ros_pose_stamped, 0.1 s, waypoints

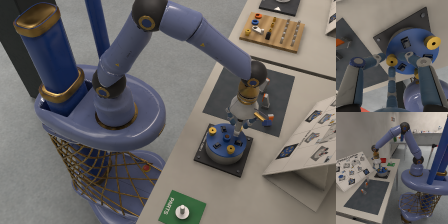R 497 88 949, 0 0 -100, -83 -55 0, 32, tips 0 -24 146, 21 12 147, -21 12 146. Base. Camera 550 -569 1817, -27 56 -78, 91 42 -2
pose: {position: {x: 0.4973, y: 0.0883, z: 0.9488}, orientation: {x: -0.881, y: 0.473, z: 0.001, w: 0.000}}
gripper: {position: 0.0321}
thumb: {thumb_x: 0.0000, thumb_y: -0.0242, thumb_z: 0.1464}
index: {index_x: 0.0210, index_y: 0.0118, index_z: 0.1470}
middle: {middle_x: -0.0209, middle_y: 0.0118, middle_z: 0.1463}
base: {forward: 0.0000, left: 0.0000, turn_left: 0.000}

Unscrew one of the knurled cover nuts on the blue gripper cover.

pose: {position: {x: 0.4977, y: 0.0886, z: 0.9486}, orientation: {x: -0.885, y: 0.465, z: 0.001, w: -0.001}}
gripper: {position: 0.0323}
thumb: {thumb_x: 0.0000, thumb_y: -0.0242, thumb_z: 0.1463}
index: {index_x: 0.0211, index_y: 0.0110, index_z: 0.1469}
middle: {middle_x: -0.0210, middle_y: 0.0119, middle_z: 0.1462}
base: {forward: 0.0005, left: 0.0000, turn_left: 0.000}
